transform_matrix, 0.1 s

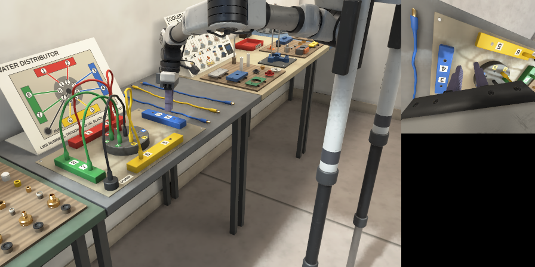R 644 290 99, -9 20 -98, -65 73 20, 27. Base. Camera -303 1047 641, 64 -61 -47, -70 -72 -2
matrix: -0.754 -0.652 -0.086 0.644 -0.654 0.731 0.196 0.290 -0.065 0.204 -0.977 0.099; gripper: 0.027
base: 0.000 0.000 0.000

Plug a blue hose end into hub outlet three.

matrix: -0.791 -0.583 -0.183 0.648 -0.606 0.788 0.111 0.267 0.079 0.199 -0.977 0.096
